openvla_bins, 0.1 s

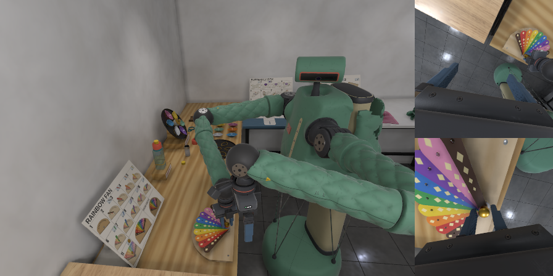R 89 394 1112, 7 88 47, 95 -20 23, 31. L 105 240 705, 7 88 47, -9 -47 88, 110. Base. Camera 934, -7 -88 -47

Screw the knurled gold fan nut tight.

128 129 128 126 92 109 73 128 128 128 128 128 128 255 128 128 128
